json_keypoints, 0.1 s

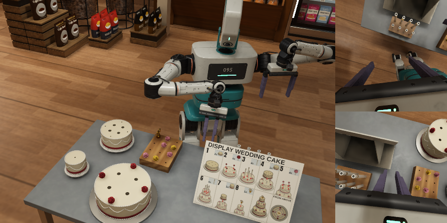R 423 -138 1000, 39 -16 -91, -36 -93 0, 30. L 300 207 1167, 0 0 -100, 0 -100 0, 128. Base. Camera 1524 -502 1979, -80 12 -59, 11 99 4
{"right": {"points": [376.5, -119.1, 1108.9, 432.6, -114.5, 1000.0, 414.3, -161.2, 1000.2]}, "left": {"points": [300.0, 207.3, 1287.3, 299.9, 133.4, 1167.3, 300.0, 281.4, 1167.4]}, "base": [0.0, 0.0, 0.000]}

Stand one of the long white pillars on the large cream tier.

{"right": {"points": [384.2, -71.6, 1108.8, 440.1, -62.9, 1000.1, 424.6, -110.6, 999.8]}, "left": {"points": [299.6, 207.7, 1286.7, 299.6, 133.6, 1166.8, 299.6, 281.6, 1166.6]}, "base": [-0.1, 0.0, 0.000]}
